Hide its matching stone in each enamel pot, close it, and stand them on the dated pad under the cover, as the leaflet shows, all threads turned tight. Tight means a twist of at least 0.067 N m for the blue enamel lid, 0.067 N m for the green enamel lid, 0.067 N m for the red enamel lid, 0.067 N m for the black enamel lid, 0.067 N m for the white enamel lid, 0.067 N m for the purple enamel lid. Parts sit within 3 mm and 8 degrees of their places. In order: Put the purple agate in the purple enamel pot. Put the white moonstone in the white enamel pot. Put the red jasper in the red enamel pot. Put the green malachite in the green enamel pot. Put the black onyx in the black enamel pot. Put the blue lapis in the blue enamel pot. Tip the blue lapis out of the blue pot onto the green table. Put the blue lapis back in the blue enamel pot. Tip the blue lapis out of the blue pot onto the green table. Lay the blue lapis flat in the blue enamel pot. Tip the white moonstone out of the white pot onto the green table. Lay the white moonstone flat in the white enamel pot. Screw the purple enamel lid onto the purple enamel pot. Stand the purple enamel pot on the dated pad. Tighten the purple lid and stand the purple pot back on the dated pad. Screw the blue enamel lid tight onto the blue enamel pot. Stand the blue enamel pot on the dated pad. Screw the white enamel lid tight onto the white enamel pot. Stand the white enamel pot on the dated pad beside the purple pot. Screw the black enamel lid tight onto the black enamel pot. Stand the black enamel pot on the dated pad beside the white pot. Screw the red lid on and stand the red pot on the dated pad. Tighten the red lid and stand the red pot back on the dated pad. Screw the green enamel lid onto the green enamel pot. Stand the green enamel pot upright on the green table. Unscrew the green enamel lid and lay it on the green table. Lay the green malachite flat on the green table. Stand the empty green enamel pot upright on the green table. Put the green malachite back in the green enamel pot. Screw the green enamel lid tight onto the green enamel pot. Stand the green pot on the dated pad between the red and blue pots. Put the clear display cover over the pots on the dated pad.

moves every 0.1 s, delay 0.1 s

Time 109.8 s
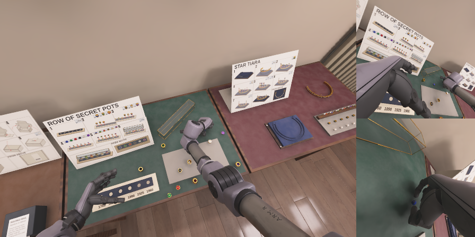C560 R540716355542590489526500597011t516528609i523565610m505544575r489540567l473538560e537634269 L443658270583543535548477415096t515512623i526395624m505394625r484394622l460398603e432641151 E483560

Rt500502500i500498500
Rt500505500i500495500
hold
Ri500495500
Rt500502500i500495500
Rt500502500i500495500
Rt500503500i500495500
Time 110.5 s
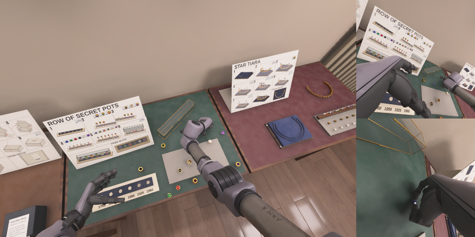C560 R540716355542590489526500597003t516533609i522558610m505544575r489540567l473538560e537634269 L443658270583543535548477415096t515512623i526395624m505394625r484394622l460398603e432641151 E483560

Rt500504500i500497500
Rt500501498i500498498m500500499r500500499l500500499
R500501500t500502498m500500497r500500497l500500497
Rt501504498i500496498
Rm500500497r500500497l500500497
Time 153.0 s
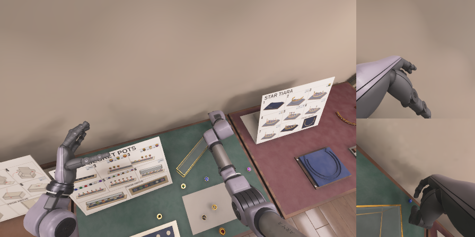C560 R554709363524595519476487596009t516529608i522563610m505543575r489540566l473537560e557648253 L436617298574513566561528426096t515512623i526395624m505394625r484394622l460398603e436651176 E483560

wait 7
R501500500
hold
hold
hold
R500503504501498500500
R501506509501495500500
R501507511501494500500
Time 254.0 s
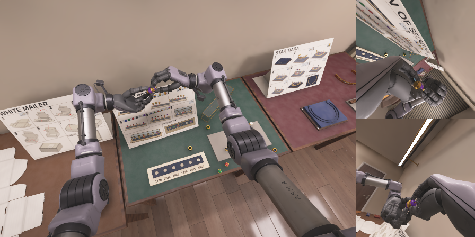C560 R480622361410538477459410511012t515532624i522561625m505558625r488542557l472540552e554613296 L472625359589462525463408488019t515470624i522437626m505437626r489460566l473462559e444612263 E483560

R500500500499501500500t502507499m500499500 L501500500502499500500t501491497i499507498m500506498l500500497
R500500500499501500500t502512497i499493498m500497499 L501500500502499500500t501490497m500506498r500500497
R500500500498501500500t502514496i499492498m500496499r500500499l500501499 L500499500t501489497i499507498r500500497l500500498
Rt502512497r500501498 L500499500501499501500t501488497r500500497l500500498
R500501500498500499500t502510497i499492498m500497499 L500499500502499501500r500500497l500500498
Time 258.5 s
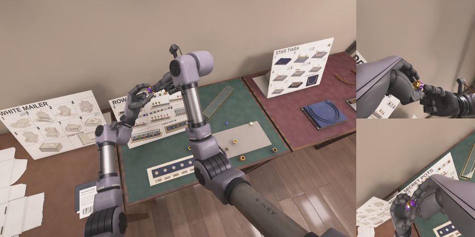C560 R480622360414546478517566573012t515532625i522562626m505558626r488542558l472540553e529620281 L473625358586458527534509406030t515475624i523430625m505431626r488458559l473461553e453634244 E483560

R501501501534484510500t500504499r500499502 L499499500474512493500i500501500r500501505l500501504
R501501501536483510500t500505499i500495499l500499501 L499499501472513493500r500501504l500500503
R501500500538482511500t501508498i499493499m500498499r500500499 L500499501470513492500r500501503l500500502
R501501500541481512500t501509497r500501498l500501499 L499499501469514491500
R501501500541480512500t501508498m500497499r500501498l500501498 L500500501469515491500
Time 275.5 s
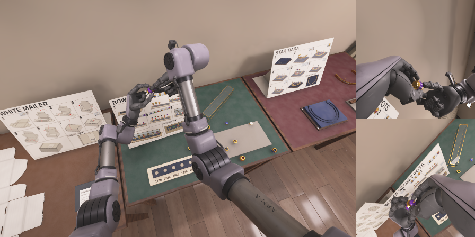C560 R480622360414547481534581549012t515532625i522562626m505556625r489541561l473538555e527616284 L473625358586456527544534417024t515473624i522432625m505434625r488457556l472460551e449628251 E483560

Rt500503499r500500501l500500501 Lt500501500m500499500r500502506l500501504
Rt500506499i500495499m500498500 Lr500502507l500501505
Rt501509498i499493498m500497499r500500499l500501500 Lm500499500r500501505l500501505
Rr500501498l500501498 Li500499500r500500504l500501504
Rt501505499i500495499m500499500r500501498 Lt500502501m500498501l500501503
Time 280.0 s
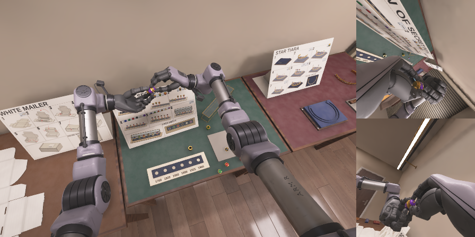C560 R480622362409532474464408515011t515532625i522562626m505556625r488542557l473539552e552607300 L473624359589461525464408485019t515470624i522436625m505436625r489459566l473462559e444614262 E483560

R500499500498501500500r500499502l500500502 L500500500501499500500t501489497i500506498m500503499l500500497
Rt501505499i500496499r500499502 L500500500501499500500t502484495i499509497m500506498r500500497
R500500500498501500500t501504499i500497499r500499502l500499502 L500500500502499500500r500500497l500500498
R500500500497501500500t501504499r500500502 L500499500502499501500t502484495m500506498l500500498
R500500500495502499500t501503499m500501500r500500502l500499502 L500500500504499501500m500505498r500499497l500500498
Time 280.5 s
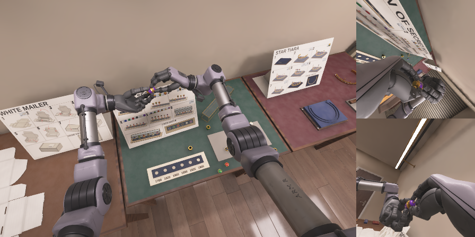C560 R480622362409531474463409518012t515531625i522561626m505556625r489541561l473538555e553611298 L473624359589461525465408482015t515467624i522437625m505437624r489459561l473462555e445615261 E483560

R500500500492504498500r500500502 L500500499506498502500t501486496l500499498
R500501499489506497500r500500502l500500502 L500500499508496502500t501487496r500499497l500499498
R500501499487506497500t501507498i500497499m500499499l500500501 L500500499509495502500t501488496i499507498m500504498l500499498
R500501499486507497500r500500499l500500499 L500500500510495502500t501489497r500499498l500499498
R500500499487507497500t502507499i500496499 L500500501509495503500i500506499m500504499
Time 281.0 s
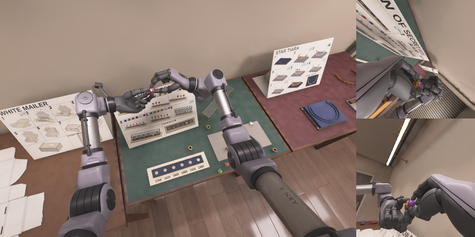C560 R480622362408531476461415537012t514532624i522561626m505556625r489541563l473538557e555621291 L473624358589461526469410469015t515467624i522437625m505437624r488458557l473461552e447620258 E483560

R500500499490505497500t503508498i500495498m500498499r500500498l500500498 L500500500508496502500r500499499l500499499
R500500500492504498500t504510498i499494498m500497499r500500497l500500498 L500500500506497501500
Rl500500498 Lt500491497i500505498m500503499
Rt504510497i499493498r500501497l500501498 Lt500492498i500504499m500502499
R500499500t504508498i499494498r500501497l500501498 Lt500493498
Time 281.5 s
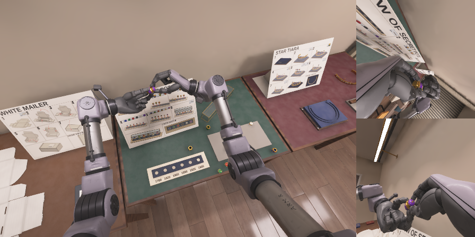C560 R480622361408532478462423551008t513534624i522561625m505553623r488541559l473538554e556628284 L473624359588461526473413459016t515468624i522437625m505437624r488457556l472460551e448624255 E483560

Rt504506499i499495499m500501501l500501498
Rt503505499m500502501l500501499 Lt501488496i500506498m500504498r500500501l500500501
Rt503505499i500496499r500500501 Lt502478492i499510496m500508496r500501501
R500500500499500500500t503504499m500502501r500500502l500500501 L500500500501500501500t503473489i499513495m500511495
R500500499497501499500i500497499r500499503l500499502 L500500500503498502500t503472488i499514495m500511495
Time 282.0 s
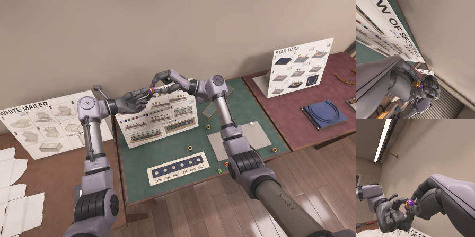C560 R480622361408532478462423551010t514533625i522561626m505555624r488542557l472540552e556628284 L473624359588461526473413459015t515467624i522438625m505437624r488458556l472460552e448624255 E483560

R500500499494503498500t502503499r500499503l500499503 L500501500506497502500t503471488m500512495r500499499l500500499
R500500499492504498500i500498499m500501500r500499503l500499503 L501501500508496502500
R500499499492504498500r500500503 L501500500508496502500t504472488
R499499500494503498500t503505499r500500502l500500502 L500500500506497502500t504474489i499513495
R499499500496502499500t503508498i500496499m500498499l500500501 L500501500504498501500t504475490i499512496m500511495
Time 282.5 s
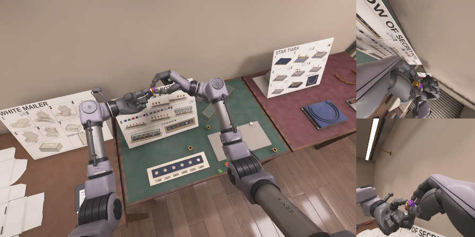C560 R480622361408532479462430561012t514532624i522560625m505556625r489541562l473538556e556631281 L473624359588461526479417448014t514467624i522438625m505437624r488457556l472460551e450626253 E483560

R499499500498501500500t504511497i500495499m500497499r500500497l500501498 Lt503476491
Rt504512497m500497499 Lt503477491
Rt504510497 Li499511496m500510496
Rt504508498r500501497l500501498 Lt502478492
Rt504507498m500501500
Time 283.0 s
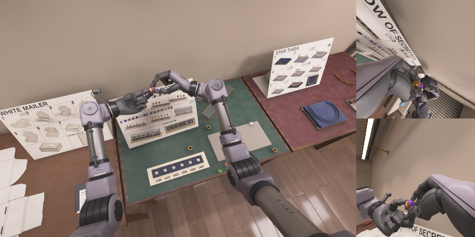C560 R480622361408532480462432563008t514533624i522561626m505553624r488541560l473539554e556632280 L473624358588461526480419445014t515467624i522438625m505437624r488457556l472460551e450627252 E483560

Rt504506499i500496499l500500498
Rt504505499m500502501r500500501l500499500 Lt502478492m500509496
Li499510497
Rr500500502 Lt501487496i500506498m500505498
Rt504505499l500500501 Lt500498500i500501500m500501500
Rt503504499i500497499m500501500r500499502l500500502 Lt500501500i500499500m500499500
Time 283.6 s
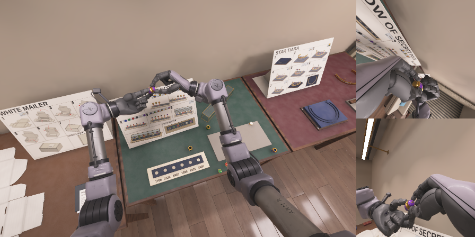C560 R480622361408532480462432563010t514532624i522560626m505555625r488542559l473539553e556632280 L473624358588461526480419445015t515467624i522438625m505438624r488457556l472460551e450627252 E483560

hold
Rr500499502l500499502 Lt500500499i500499500m500499500
Rt502506499r500500501 Li500499500m500499500
Rm500499500 Lt500502500i500497500m500496500
Rl500500499 Lm500497500
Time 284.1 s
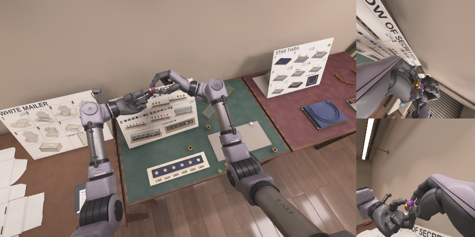C560 R480622361408532480462432563011t515532624i522561625m505556625r489541561l473538556e556632280 L473624359588461526480419446020t515471624i522436625m505436624r488457556l472460551e450627252 E483560

Rr500500499 Lm500499500
Li500501500m500501500
Li500501500m500502500
Rt501504499 Lm500501500
Rt501503499m500501500
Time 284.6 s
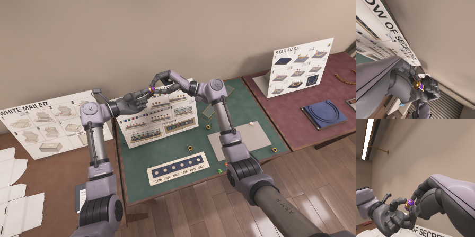C560 R480622361408532480462432563010t515533625i522561626m505555625r489541561l473538555e556632280 L473624359588461526480419446023t515473624i522435625m505435624r488457556l472460551e451627252 E483560

R500500500503499501500i500497499r500500501l500500501 L500500500498501499500t500502500i500498500m500498500r500501501l500500501
R500500500510495502500 L500500500492504498500t500503500i500497500m500497500r500502505l500501504
R500500501518491504500t501505499i500496499 L500499500485507496500m500497501r500503506l501502505
R499499502525487507500m500499500 L499498502479510494500i500498500r500502506l501502506
R500499502526487508500 L499500501478511494500r500501505
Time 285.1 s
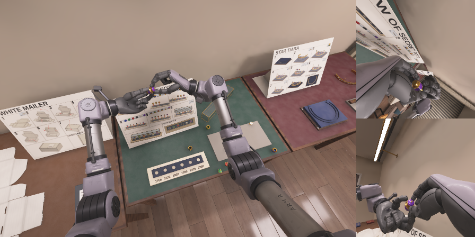C560 R479622361408532478461421546011t515533624i522561626m505556625r489541561l473538556e556628284 L473624358588461526473413460029t515475624i522432625m505432625r489460561l473462555e449625254 E483560

R500498502521490506500t501505499r500500499l500500499 L499500501483509496500r500500504l500500503
R500499501516492504500 L500500500487507497500
R500499500512494503500 L501500500490505498500l500500501
R500498500t501504499m500501500
R501499499502498500500t501503499 L500500500
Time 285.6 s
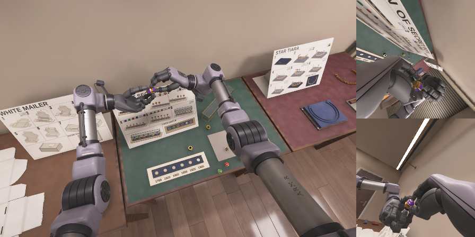C560 R479622362408531474465407513010t515533625i522561626m505555625r489541561l473538555e552606300 L473624359589461525463408487029t515475624i522431625m505431625r489460566l473462559e444613263 E483560

Ri500497499r500500501l500500501
L500500500500500500500
Rt500505499i500496499
hold
Rl500500499
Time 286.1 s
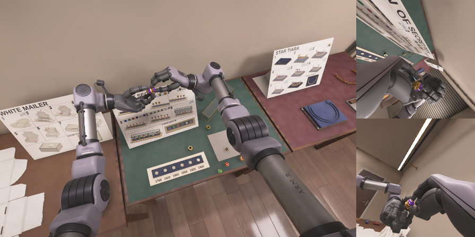C560 R480622361409531473464407513011t515533624i522561626m505556625r489541561l473538556e551602302 L473624359589461525463408488029t515475624i522431625m505431625r489460566l473462559e444612263 E483560

Rt501505499r500500499
hold
L499500500t500503500i500497500m500497500
L498501499t500506500i501494500m500493500
R502499501t501504499 L496502499t500509500i501491500m500491500
R504498501t501503499 L494503498
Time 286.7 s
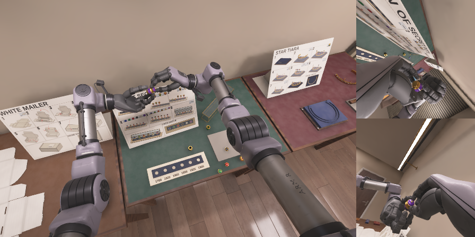C560 R480622361409531473464407513010t514533624i522561626m505556625r489541561l473538555e551602302 L473624359589461525463408488035t515478624i523428625m505428625r489460566l473462559e444612263 E483560

R506497502r500500501l500500501 L490504497i500497500
R508496502 L486507496
R509498501501500499500t501505499 L482511495501499501500
R508510497501499496500m500499500 L481517493503497503500
R507523491501498493500r500500499l500500499 L480525490506495505500
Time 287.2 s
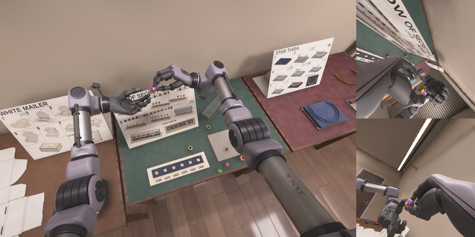C560 R483620362409532473464408512011t515532624i522561626m505556625r489541561l473538556e554605301 L467627357589462525464408487048t515485624i523422625m505422625r489460566l473462559e441613262 E483560

R507531487502498491500 L479531487508493507500
R508534485502498490500 L477532484508492509500
R509536484502498489500m500501500 L475534480509492511500
R511538483502497487500t501504499i500497499 L474535476510492512500
R512539481503497486500t501503499r500500501l500500501 L474535471511492514500
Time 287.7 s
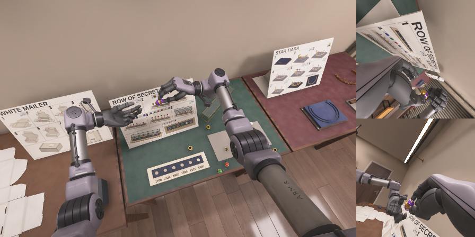C560 R487636356416547471449414508010t515533624i522561626m505555625r489541561l473538555e557615295 L455643350590471531479406471048t515485624i523422625m505422625r489460566l473462559e438626250 E483560

R514540480503497486500 L475534466511493515500
R516541478503498486500t501505499i500496499 L475533461512494517500
R519541478502498485500m500499500 L477530457512495519500
R520540477502498484500 L481525452513496520500
R522539476503498483500r500500499l500500499 L484521448513497521500
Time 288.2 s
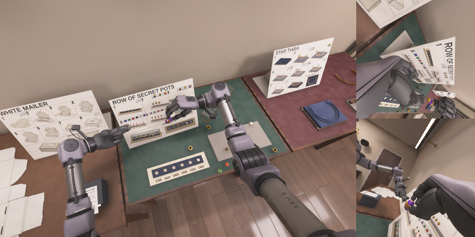C560 R496658345432567471429429502011t515533624i522561626m505556625r489541561l473538556e561627285 L442660332592490538510413452048t515485624i523422625m505422625r489460566l473462559e436642226 E483560

R524537475503499483500 L488516444514499522500
R525535475503499484500 L493508444514501522500
R526533475503499483500t501503499m500501500 L499501444514503523500
R527531474503499483500i500497499r500500501l500500501 L504495445513504522500
R527527474503500484500t501502499 L509490448513506520500
